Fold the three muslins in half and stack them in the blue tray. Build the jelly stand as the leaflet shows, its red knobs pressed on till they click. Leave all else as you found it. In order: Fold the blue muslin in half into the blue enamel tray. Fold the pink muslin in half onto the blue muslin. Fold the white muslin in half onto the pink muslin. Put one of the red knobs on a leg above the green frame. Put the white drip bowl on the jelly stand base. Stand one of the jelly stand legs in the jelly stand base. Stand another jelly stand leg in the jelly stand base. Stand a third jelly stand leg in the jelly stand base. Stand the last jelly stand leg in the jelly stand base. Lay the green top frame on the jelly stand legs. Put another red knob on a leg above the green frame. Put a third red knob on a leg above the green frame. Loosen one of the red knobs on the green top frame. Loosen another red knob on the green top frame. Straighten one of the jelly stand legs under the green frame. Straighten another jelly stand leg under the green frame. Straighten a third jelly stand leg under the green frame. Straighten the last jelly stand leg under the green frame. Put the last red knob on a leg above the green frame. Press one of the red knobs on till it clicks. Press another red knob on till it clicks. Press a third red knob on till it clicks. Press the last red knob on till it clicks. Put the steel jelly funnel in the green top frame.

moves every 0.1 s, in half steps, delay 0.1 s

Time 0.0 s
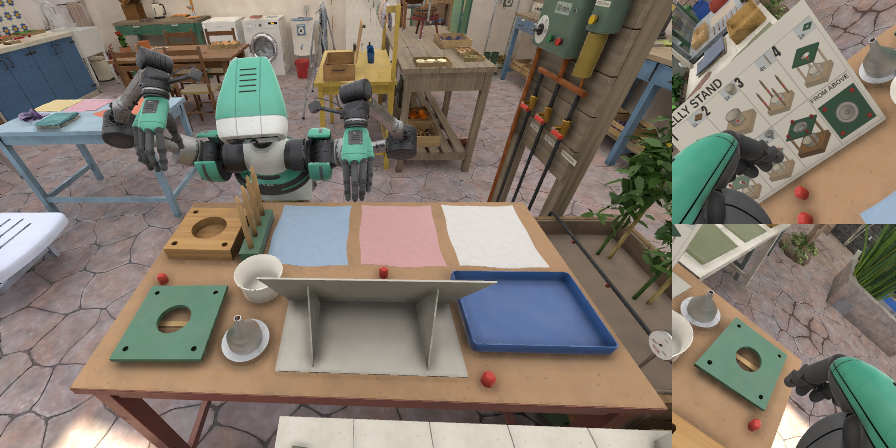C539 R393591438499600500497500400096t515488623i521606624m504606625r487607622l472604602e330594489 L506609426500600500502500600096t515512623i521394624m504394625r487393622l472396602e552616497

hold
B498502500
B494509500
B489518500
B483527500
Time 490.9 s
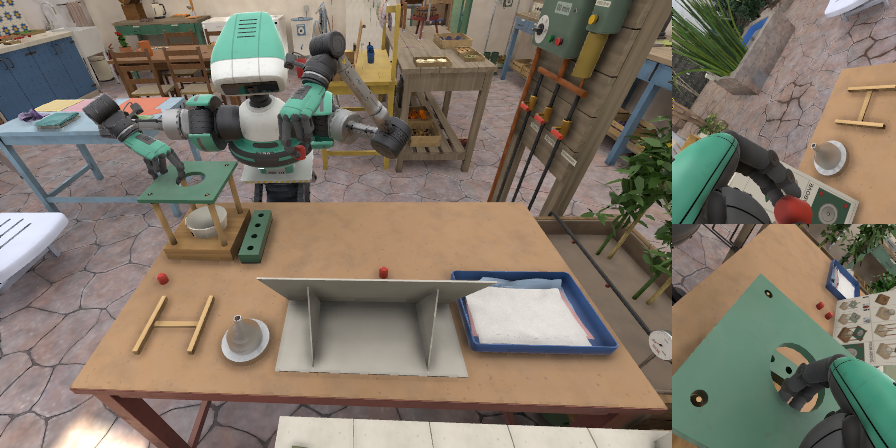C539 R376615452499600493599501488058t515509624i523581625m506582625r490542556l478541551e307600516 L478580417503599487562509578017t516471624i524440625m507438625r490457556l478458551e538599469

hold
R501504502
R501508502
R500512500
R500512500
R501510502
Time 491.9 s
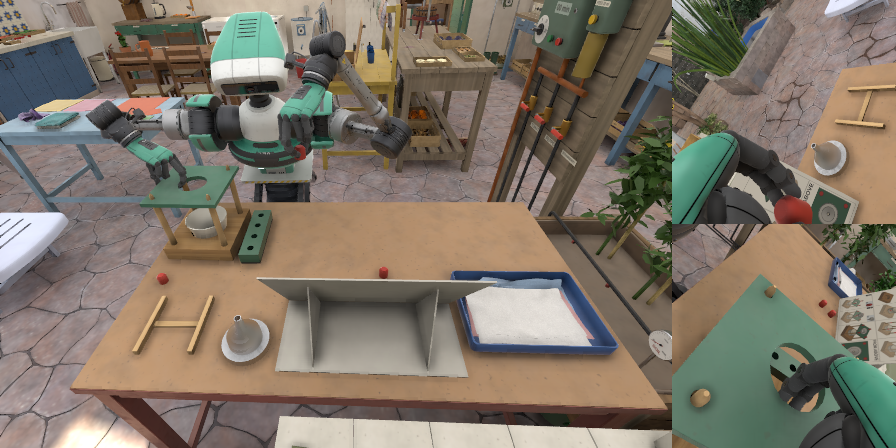C539 R376619452499600493599500488058t515509624i523581625m506582625r490542556l478541551e307602518 L478580417503599487562509578017t516471624i524440625m507438625r490457556l478458551e538599469

hold
R500502500
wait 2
R500502500500500500500t501524497i499488499m499489498
Rt501500500i500500501m500499500
R500500500t500499500i500501500m500501500
Rt500499500i500501500m500501500
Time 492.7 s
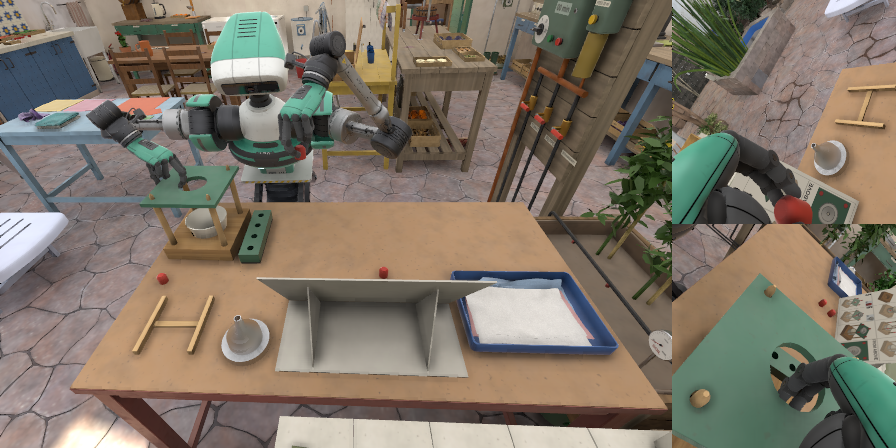C539 R376619452499600492599501488062t516506624i524583626m506583626r490543556l478542551e307602518 L478580417503599487562509578017t516471624i524440625m507438625r490457556l478458551e538599469

R498498501t500499500i500502500m500502500
Rt500498500i500503500m500503500
Rt500494500i500508500m500508500r500498503l500498503
Rt500491500i500512500m500512500r500497504l500499503
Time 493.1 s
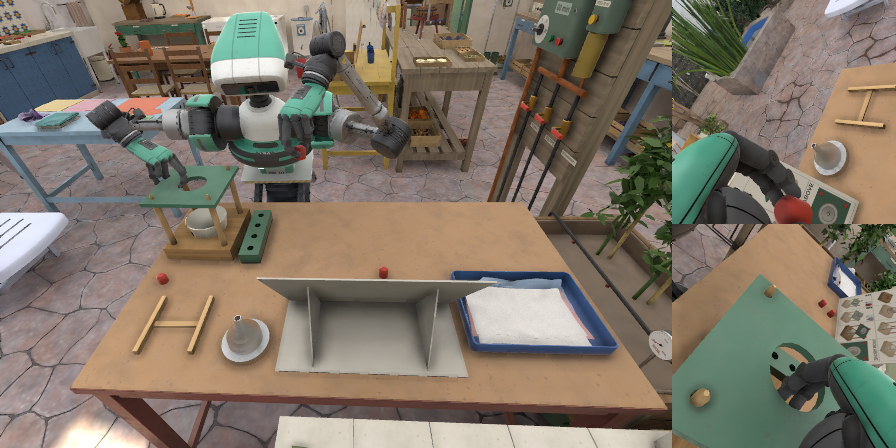C539 R376619452499600492599500488069t515504624i524587626m506588626r490543557l478541551e307602518 L478580417503599487562509578017t516471624i524440625m507438625r490457556l478458551e538599469

Rt500493500i499508500m500508500r500498507l501498506
Rt500497500l501500503
Rt500501500r500500504l500500503
Rl500500502
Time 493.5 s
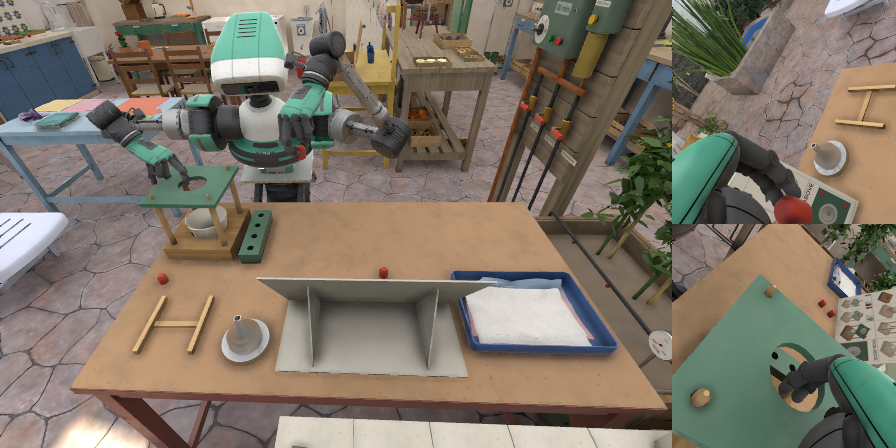C539 R375619452499600492599500488083t515498624i523595626m506596626r490540564l478540557e307602518 L478580417503599487562509578017t516471624i524440625m507438625r490457556l478458551e538599469

Rr500500502
R500490500
R500470500l500500501
R500454500
R503450501
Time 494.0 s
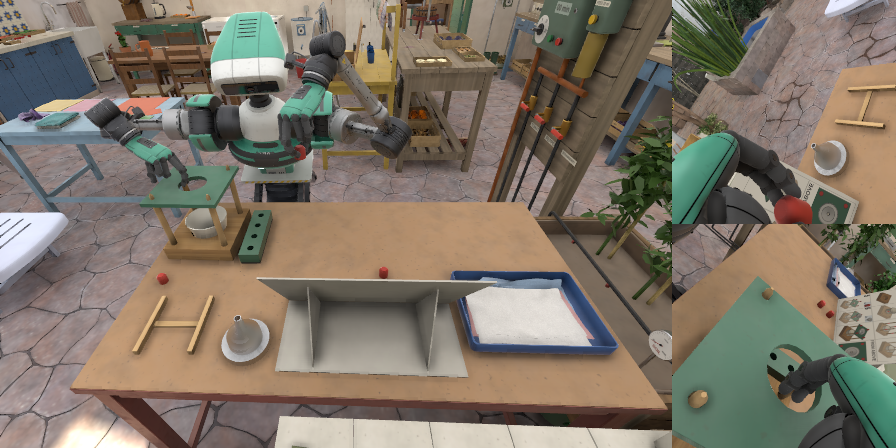C539 R375617452499600492599500488082t515498624i523595626m506596626r490540566l478540558e307601517 L478580417503599487562509578017t516471624i524440625m507438625r490457556l478458551e538599469

R500460500l501499501
R501478502
hold
hold
